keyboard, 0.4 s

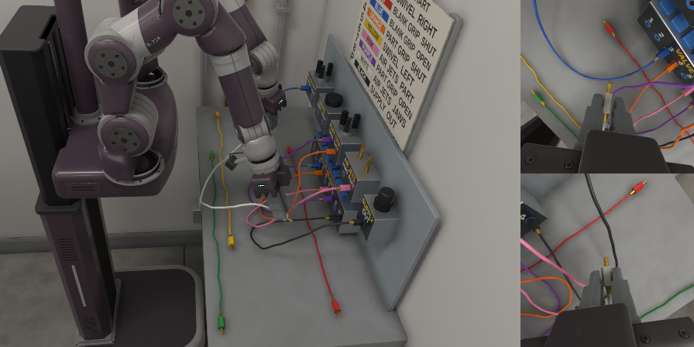R 116 730 719, 37 91 -16, -30 -4 -95, 15. L 91 695 1023, 19 96 22, 75 0 -66, 15. Base. Camera 888, 6 65 76, 100 -9 0

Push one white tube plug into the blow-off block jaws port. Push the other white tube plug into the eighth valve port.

R> d6 w56 k2 q11 l4 x14 L> d39 r15 s18 i2 e16 l2 x14
